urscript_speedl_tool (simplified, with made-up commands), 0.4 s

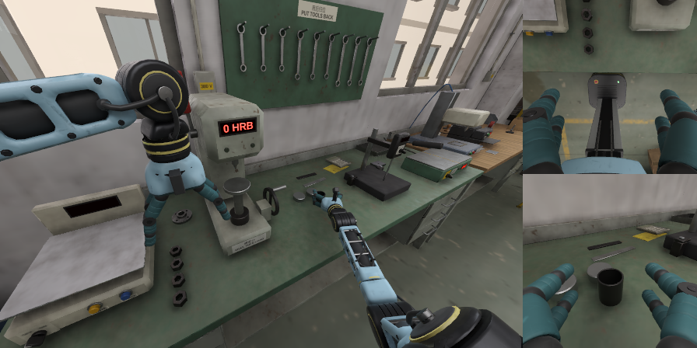R 304 516 668, 4 20 98, 100 0 -4, 82, tips 19 -49 131, 19 49 131, -19 49 131, -19 -49 131. L -137 243 241, 0 100 0, 89 0 45, 112, tips 19 66 131, 19 -66 131, -19 -66 131, -19 66 131. Camera 602, 0 51 86, 100 0 0

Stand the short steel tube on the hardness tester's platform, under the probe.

right: speedl(in_tool([-0.018, 0.002, 0.014, 0.00, 0.00, 0.00]), a=5)
right: rq_move(92)
right: set_thumb([0.000, 0.015, 0.000])
right: set_index([0.000, -0.014, 0.000])
right: set_middle([0.000, -0.014, 0.000])
right: set_ring([0.000, 0.014, 0.000])
left: speedl(in_tool([0.000, 0.000, 0.000, 0.00, 0.00, 0.00]), a=5)
left: rq_move(0)
left: set_thumb([0.000, 0.000, 0.000])
left: set_index([0.000, 0.000, 0.000])
left: set_middle([0.000, 0.000, 0.000])
left: set_ring([0.000, 0.000, 0.000])
